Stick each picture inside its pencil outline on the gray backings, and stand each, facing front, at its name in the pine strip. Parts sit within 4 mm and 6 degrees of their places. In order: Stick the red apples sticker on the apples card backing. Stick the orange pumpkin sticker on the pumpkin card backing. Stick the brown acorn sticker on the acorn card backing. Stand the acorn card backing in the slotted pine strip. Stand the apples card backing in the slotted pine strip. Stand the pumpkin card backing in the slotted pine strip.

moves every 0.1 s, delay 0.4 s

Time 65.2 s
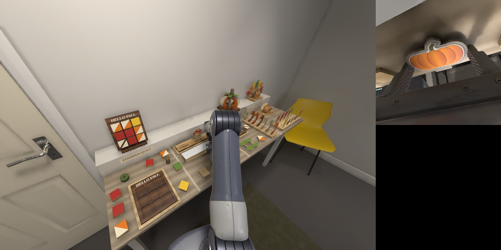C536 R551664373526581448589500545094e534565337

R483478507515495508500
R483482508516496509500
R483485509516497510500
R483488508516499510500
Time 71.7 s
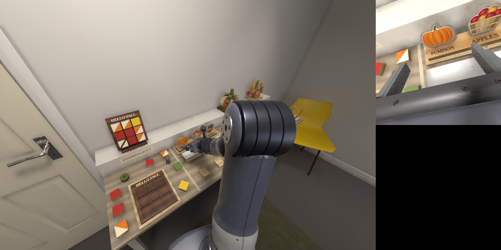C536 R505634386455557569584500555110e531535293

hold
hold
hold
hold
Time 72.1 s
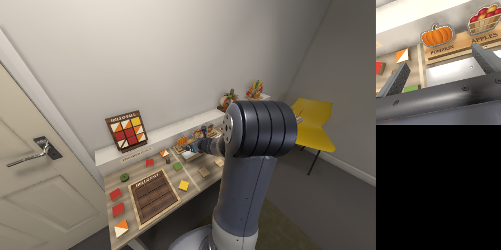C536 R506634386455557568584500555110e532535293

hold
hold
hold
hold
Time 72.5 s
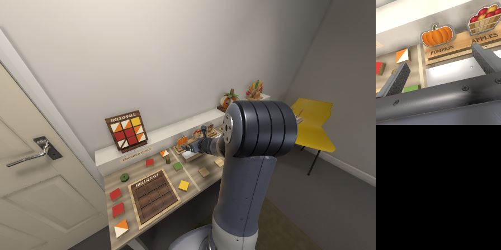C536 R505634386455557568584500555110e532535293

done
